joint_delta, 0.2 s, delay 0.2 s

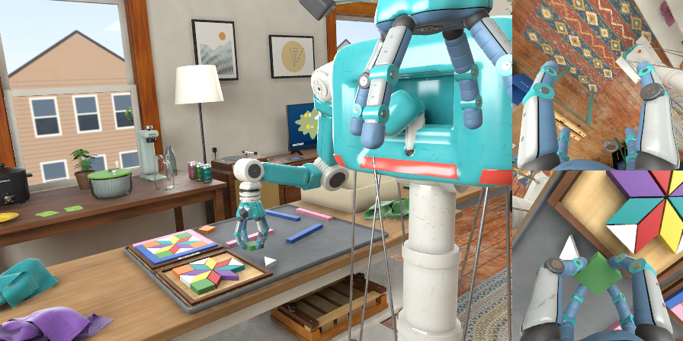R joints -23 20 15 122 29 -101 87, 182 -426 65, 7 7 -100, -6 -100 -7, 42, tips 0 -28 123, 28 0 123, 0 28 123, -27 0 123. L joints 86 55 -62 75 -85 105 -52, 497 292 448, 1 1 -100, -1 -100 -1, 126, tips 0 73 123, 73 0 123, 0 -73 123, -73 0 123. Torso joints 589. Base. Camera 804 466 479, -58 -79 -18, -80 60 -7

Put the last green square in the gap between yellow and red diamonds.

R604553548341564540439485t500509497i486500495m500486496r514500495 L500501500501500500501500
